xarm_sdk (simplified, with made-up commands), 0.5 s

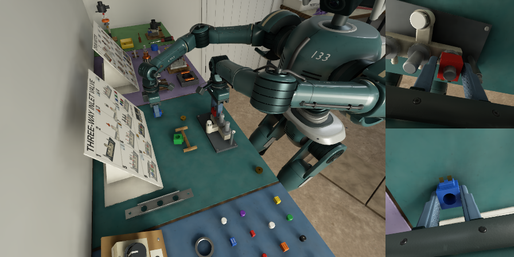R 574 -283 21, 0 -1 -100, 4 100 -1, 32. L 335 -137 71, 0 0 -100, -1 -100 0, 40. Base. Camera 636 442 617, -22 -67 -71, -94 34 -3
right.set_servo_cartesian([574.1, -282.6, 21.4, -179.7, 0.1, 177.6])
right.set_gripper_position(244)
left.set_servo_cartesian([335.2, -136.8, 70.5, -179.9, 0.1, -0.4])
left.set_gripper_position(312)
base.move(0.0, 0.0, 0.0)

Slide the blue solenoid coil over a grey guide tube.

right.set_servo_cartesian([574.1, -282.3, 21.5, -179.7, 0.0, 177.6])
right.set_gripper_position(197)
left.set_servo_cartesian([341.3, -127.4, 112.5, -179.8, 0.6, 3.6])
